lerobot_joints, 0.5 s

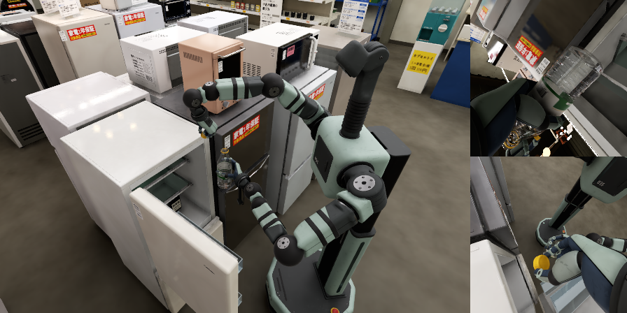R joints 135 -7 -2 53 -18 -97 -134, 564 -198 1233, 32 -39 -86, -86 26 -44, 15, tips 12 20 104, 13 58 105, 6 37 53, -9 36 47. L joints 64 24 85 105 -17 16 152, 510 -141 1086, 91 -42 0, 42 91 0, 46, tips 13 -14 104, 17 -77 106, 3 -68 105, -11 -70 102. Torso joints 827. Camera 530 738 1870, -7 -77 -63, -99 10 0
{"right_j1.pos": 134.5, "right_j2.pos": -6.7, "right_j3.pos": -2.3, "right_j4.pos": 53.1, "right_j5.pos": -18.0, "right_j6.pos": -96.9, "right_j7.pos": -133.9, "right_grip.pos": 19, "right_thumb_x.pos": 12.4, "right_thumb_y.pos": 19.7, "right_thumb_z.pos": 104.5, "right_index_x.pos": 13.3, "right_index_y.pos": 57.7, "right_index_z.pos": 105.4, "right_middle_x.pos": 5.6, "right_middle_y.pos": 37.4, "right_middle_z.pos": 52.6, "right_ring_x.pos": -8.9, "right_ring_y.pos": 36.0, "right_ring_z.pos": 47.2, "left_j1.pos": 64.2, "left_j2.pos": 23.7, "left_j3.pos": 85.4, "left_j4.pos": 105.0, "left_j5.pos": -17.1, "left_j6.pos": 16.0, "left_j7.pos": 151.8, "left_grip.pos": 57, "left_thumb_x.pos": 12.8, "left_thumb_y.pos": -14.0, "left_thumb_z.pos": 104.4, "left_index_x.pos": 17.5, "left_index_y.pos": -77.1, "left_index_z.pos": 106.0, "left_middle_x.pos": 3.3, "left_middle_y.pos": -67.7, "left_middle_z.pos": 105.4, "left_ring_x.pos": -10.8, "left_ring_y.pos": -70.1, "left_ring_z.pos": 102.1, "t1.pos": 827.3}

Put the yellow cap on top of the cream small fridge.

{"right_j1.pos": 131.1, "right_j2.pos": -2.2, "right_j3.pos": -2.4, "right_j4.pos": 48.1, "right_j5.pos": 5.0, "right_j6.pos": -80.1, "right_j7.pos": -103.5, "right_grip.pos": 0, "right_thumb_x.pos": 13.6, "right_thumb_y.pos": 34.4, "right_thumb_z.pos": 101.1, "right_index_x.pos": 15.1, "right_index_y.pos": 42.1, "right_index_z.pos": 101.1, "right_middle_x.pos": 5.6, "right_middle_y.pos": 37.4, "right_middle_z.pos": 52.5, "right_ring_x.pos": -8.9, "right_ring_y.pos": 36.0, "right_ring_z.pos": 47.1, "left_j1.pos": 64.2, "left_j2.pos": 23.7, "left_j3.pos": 85.4, "left_j4.pos": 105.0, "left_j5.pos": -17.1, "left_j6.pos": 16.1, "left_j7.pos": 151.9, "left_grip.pos": 38, "left_thumb_x.pos": 12.1, "left_thumb_y.pos": -27.7, "left_thumb_z.pos": 102.9, "left_index_x.pos": 17.4, "left_index_y.pos": -73.4, "left_index_z.pos": 106.5, "left_middle_x.pos": 3.5, "left_middle_y.pos": -59.8, "left_middle_z.pos": 103.2, "left_ring_x.pos": -10.8, "left_ring_y.pos": -67.9, "left_ring_z.pos": 102.0, "t1.pos": 827.3}
